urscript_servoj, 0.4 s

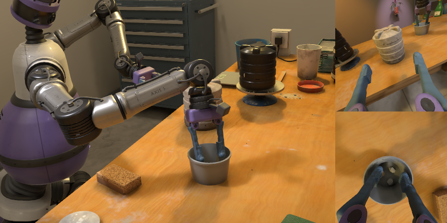R joints 86 81 -72 84 67 -104 -94, 431 -663 73, 0 -34 -94, -100 -2 1, 42. L joints 116 3 -121 110 -9 -38 -49, 455 -182 108, 49 -85 -21, -86 -50 -1, 100. Torso joints 13. Camera 79 -1527 577, 25 89 -38, 95 -30 -6
servoj([1.5067, 1.4162, -1.2558, 1.4581, 1.1755, -1.8138, -1.6487]) # right
rq_move(148) # right
servoj([2.0290, 0.0599, -2.1125, 1.9267, -0.1629, -0.6671, -0.8466]) # left
rq_move(0) # left
set_torso([0.013])

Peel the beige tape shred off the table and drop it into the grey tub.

servoj([1.6059, 1.3710, -1.1790, 1.4373, 1.1403, -1.9825, -1.6942]) # right
rq_move(91) # right
